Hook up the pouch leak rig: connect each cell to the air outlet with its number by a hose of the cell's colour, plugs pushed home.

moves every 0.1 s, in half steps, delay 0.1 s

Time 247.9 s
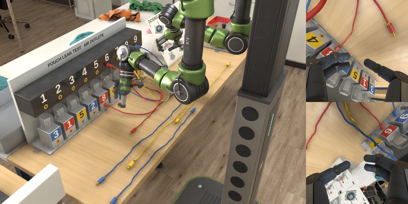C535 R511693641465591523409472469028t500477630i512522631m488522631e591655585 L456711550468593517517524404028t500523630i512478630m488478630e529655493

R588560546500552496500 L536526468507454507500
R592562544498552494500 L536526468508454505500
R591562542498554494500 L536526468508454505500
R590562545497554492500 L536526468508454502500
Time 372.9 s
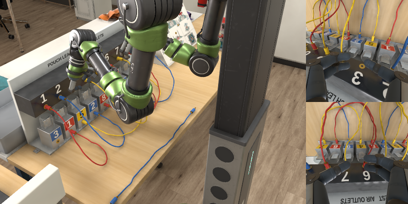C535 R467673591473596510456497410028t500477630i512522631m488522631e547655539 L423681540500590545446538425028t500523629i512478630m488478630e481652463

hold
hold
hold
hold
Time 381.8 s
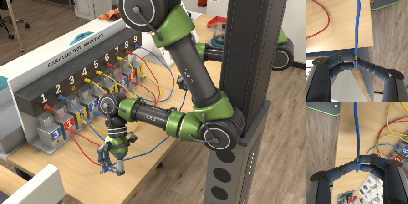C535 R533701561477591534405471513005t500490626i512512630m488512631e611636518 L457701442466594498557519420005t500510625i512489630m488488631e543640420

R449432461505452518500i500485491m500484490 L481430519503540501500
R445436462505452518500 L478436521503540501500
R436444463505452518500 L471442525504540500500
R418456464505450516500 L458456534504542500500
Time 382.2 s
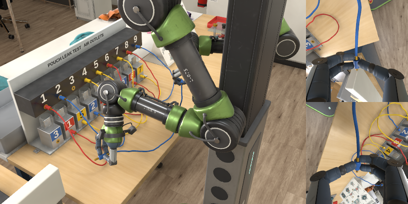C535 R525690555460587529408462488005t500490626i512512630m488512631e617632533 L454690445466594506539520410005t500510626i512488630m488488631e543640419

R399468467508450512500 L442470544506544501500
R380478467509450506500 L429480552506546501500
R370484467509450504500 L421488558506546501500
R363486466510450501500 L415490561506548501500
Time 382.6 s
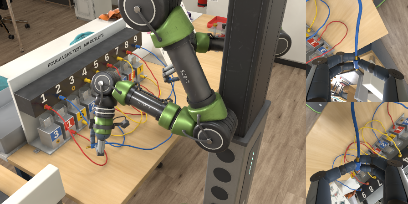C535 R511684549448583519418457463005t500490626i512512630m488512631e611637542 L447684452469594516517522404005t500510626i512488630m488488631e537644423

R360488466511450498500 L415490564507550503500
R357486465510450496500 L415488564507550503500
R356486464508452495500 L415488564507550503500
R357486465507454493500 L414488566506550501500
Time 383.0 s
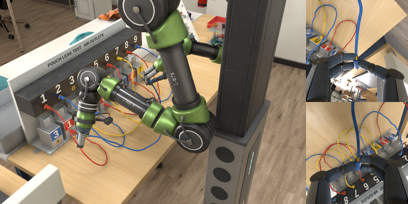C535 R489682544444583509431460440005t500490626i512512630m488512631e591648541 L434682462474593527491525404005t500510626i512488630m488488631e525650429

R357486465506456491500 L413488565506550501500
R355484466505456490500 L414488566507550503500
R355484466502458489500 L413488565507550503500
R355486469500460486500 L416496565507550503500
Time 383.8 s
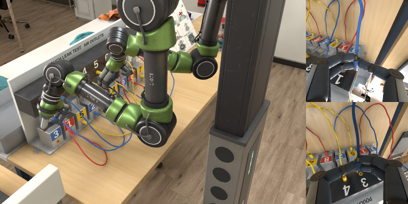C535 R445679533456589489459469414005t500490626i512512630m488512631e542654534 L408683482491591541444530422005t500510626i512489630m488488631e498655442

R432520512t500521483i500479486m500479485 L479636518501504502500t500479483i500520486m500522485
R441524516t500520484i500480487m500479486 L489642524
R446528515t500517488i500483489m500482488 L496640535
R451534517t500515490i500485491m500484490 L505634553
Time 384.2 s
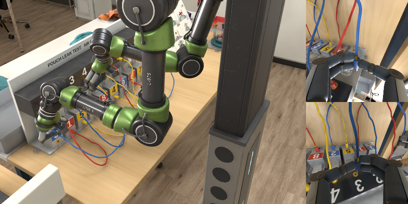C535 R432682535459590487461469413005t500490626i512512630m488512631e531652534 L403702486493590542441531426004t500510626i512489630m488488631e496655442

R456536516 L515624569
R465534515 L520612573
R474526514 L521598570
R481518512 L518578555
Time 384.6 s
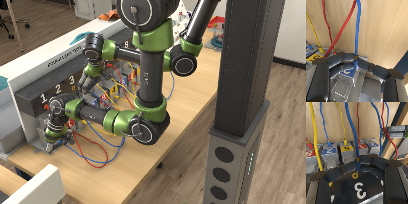C535 R425688537459590487461469413005t500490626i512512630m488512631e525650534 L403722495493590542441530425004t500510626i512488630m488488631e493655444

R486510509 L514560541
L509536525
Lt500482486i500518488m500520487
Lt500484489i500516490m500517489
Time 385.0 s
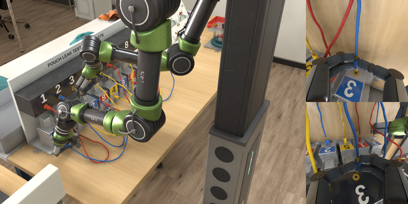C535 R422690539459590487461469413005t500490626i512512630m488512631e523650534 L405733503493590542441530425004t500510626i512488630m488488631e490655447

Lt500485491i500515491m500516490
Lt500485490
hold
hold
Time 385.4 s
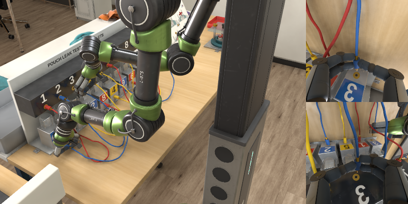C535 R422690539459590487461469413005t500490626i512512630m488512631e523649534 L406734503493590543441530425005t500510626i512488631m488488631e490655447

hold
R506498501 L503498501
L504496500
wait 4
R498498504500502500500 L496498505
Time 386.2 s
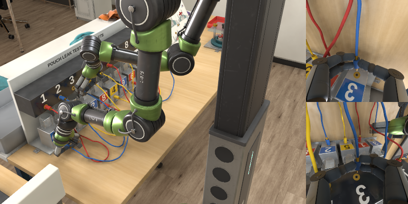C535 R422690539459590487461469413005t500490626i512512630m488512631e523650534 L406734503493590543441530425005t500510626i512488631m488488631e490655447

R491498508499504498500 L489498509
R483496513499506498500 L480498513499500498500
R477496517499506498500 L475498516
R475496516 L475498516
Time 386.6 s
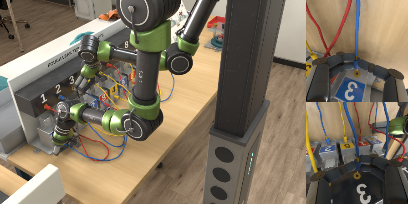C535 R420690540459590487459469414005t500490626i512512630m488512631e522649534 L404734505493590542441531425005t500510626i512488631m488488631e488655448

R476498515 L476498515
R480498513 L481498515
R484498512 L484496512
R489498509 L489496509
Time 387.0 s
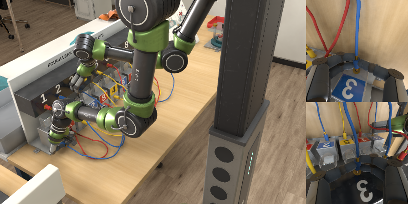C535 R416690542459590488458469415005t500490626i512512630m488512631e518647535 L400734507494590542441531425005t500510626i512488631m488488631e484654451

hold
Rt500517488i500483489m500482488 Lt500483488i500517489m500518488
Rt500519486i500481488m500480487 Lt500481485i500519487m500520486
Rt500521483i500479486m500478485 Lt500479483i500521486m500522485
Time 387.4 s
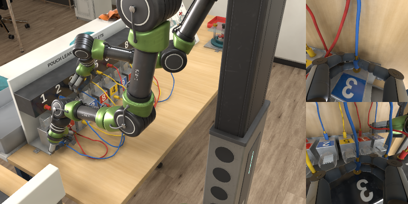C535 R416690543459591488458469414005t500490626i512512630m488512631e516647535 L399734507494591542441531425005t500510626i512488631m488488631e482654452

hold
R496498505 L495498503
R489498509 L486498509
R483498513 L478498514
R476498518 L470496519
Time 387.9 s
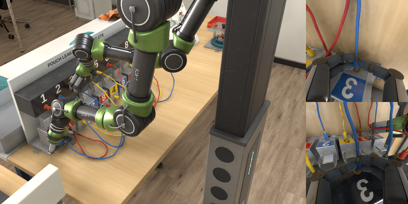C535 R415690543459591488458469414005t500490626i512512630m488512631e516647535 L399734508494591542441531425004t500510626i512488631m488488631e482654452

R474498519 L463496524
R472498520 L465496523
R468498520 L459496526
R468498520
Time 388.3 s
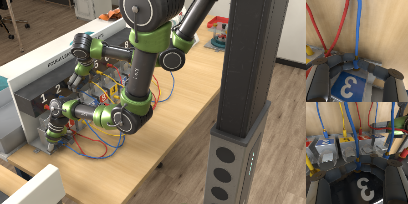C535 R414690544460591487458470414005t500490625i512512630m488512631e514645536 L397734508494591542441531425004t500509625i512488631m488487631e479653454

R471500518500502500500
R481498512 L477498517
R488498508 L486498511
R493498504 L493498507
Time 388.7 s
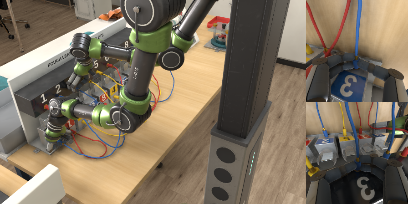C535 R413690544460591488458470414005t500490625i512512630m488512631e512645536 L397734509494591542441530425004t500509625i512488630m488487631e477652455

R498498504 L498498504
R498498504 L498498504
R498498504
hold
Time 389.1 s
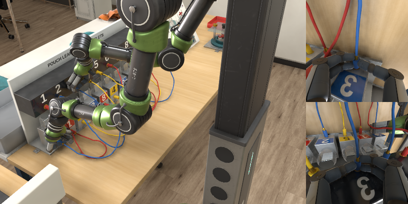C535 R413690544460591488458470415005t500490625i512512630m488512631e514645536 L397734509494591542441531425004t500509625i512489630m488487632e479653454

hold
R498498504t500520484m500478485 L498498504t500480484i500520486
R499498503t500514490i500486491m500485489 Lt500486490i500514490m500515489
Rt500499499i500499497m500498496 L499498503t500501500i500500497m500502496
R501498502t500488504i500509500m500508499 Lt500512504i500491500m500492499
Rt500486504i500510500m500510499 Lt500515505i500489501m500490500
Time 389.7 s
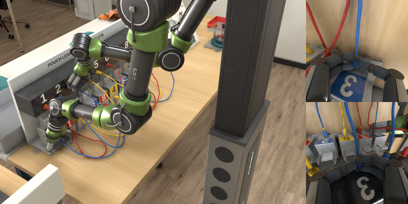C535 R413690544460591488458470415007t500489625i512513630m488513630e514646536 L397734509494591542441531425006t500510625i512487630m488487630e480653454

Rt500486504i500510501m500511500 L501498502t500515505i500489501m500490501
Rt500494502i500505501m500505501 Lt500506501i500494500m500495500
Rt500499501i500501501 Lt500501500i500499500m500499500
Rt500501500 Lt500498499
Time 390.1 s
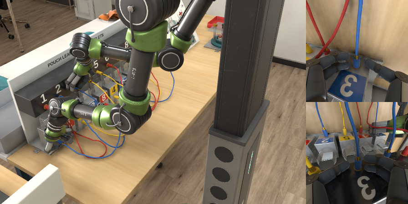C535 R413690545459591488457470415030t500475630i512523631m488523630e514646536 L396734509494590542441531425031t500525630i512477630m488477631e480653453

Ri500499500m500499500
Lt500499500
R503500501t500501500
R510488501t500495500i500506500m500506500 L505486492t500506500i500494500m500494500
R522468500 L509464480
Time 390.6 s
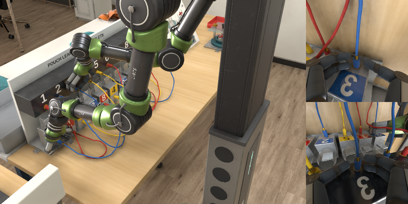C535 R413690544459591488458470415029t500476630i512522631m488522631e514646536 L396734509494590542441531425028t500523629i512478630m488478631e480653453

R532454498 L509436461
R538450497 L506412442i500498500
R536460494 L499392432
R531474492 L496380427
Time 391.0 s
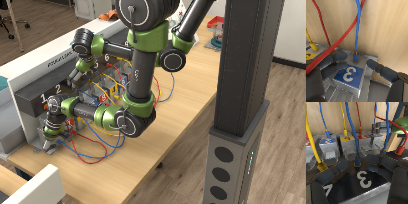C535 R417685544459591488458470415039t500471630i512528631m488528631e517647536 L397726505493590542441531425040t500529629i512472631m488472631e484654450

R525484491 L499370432
R521492492 L507362444
R521492492 L518358453
R522492491 L525354461
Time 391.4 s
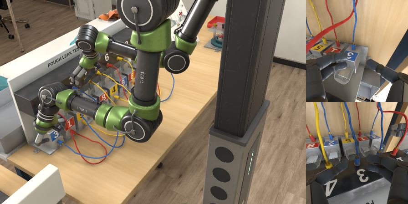C535 R421681543459591488458470415040t500471630i512528631m488528631e519648535 L396707494493590542441530425040t500529629i512472631m488472631e489655446

R544488487 L539366456
R576486482 L556388450
R610482475499498503500 L573416444
R634480472502496506500 L584440442
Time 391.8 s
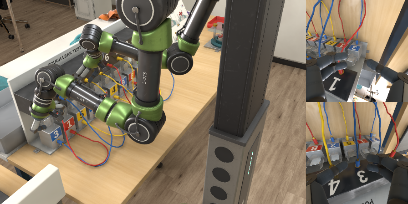C535 R424680542459591488457470415040t500471630i512528631m488528631e524650535 L400688488493590542441530425040t500529629i512472631m488472631e492655444

R645478472502494511500 L588456441
R647480473502494511500 L589464443
R636480475502494511500 L583468447
R618484477501496509500 L571474455
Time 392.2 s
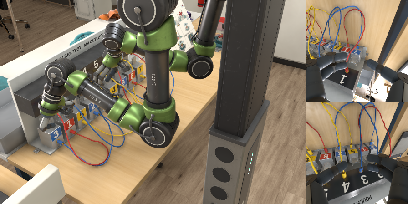C535 R447677537456589488461469413040t500471630i512528631m488528631e544655535 L414678478493590542441530425040t500529629i512472631m488472631e503655440

R589488484 L552480467
R553492490 L532488480
hold
hold
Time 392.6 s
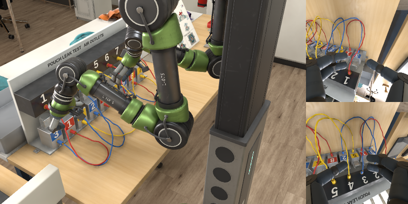C535 R462675534452587488464468413040t500471630i512528631m488528631e560655536 L423674472493590542441530425040t500529629i512472631m488472631e512654437

hold
hold
hold
hold
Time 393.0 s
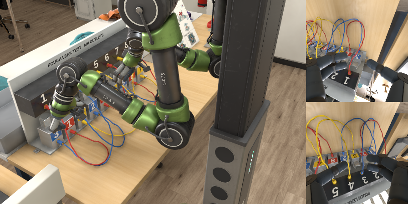C535 R463675534452587487464468413040t500471630i512528631m488528631e561655536 L424674471494590542441531425040t500529629i512472631m488472631e513654437

L503500498
L503500498
hold
hold
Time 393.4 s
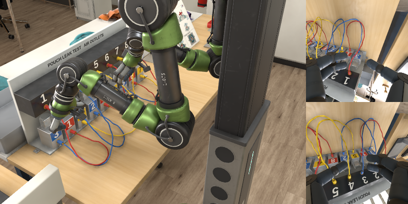C535 R463674534452587487464468413040t500471630i512528631m488528631e561655536 L424674471494590542441531425040t500529629i512472631m488472631e513654437

hold
hold
hold
hold
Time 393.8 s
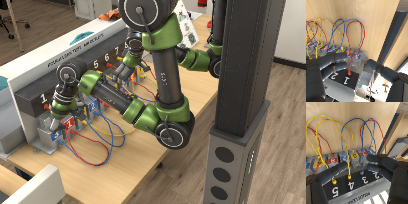C535 R463675534453587487464468413040t500471630i512528631m488528631e561655536 L424675471494590542441531425040t500529629i512472631m488472631e513654437

done
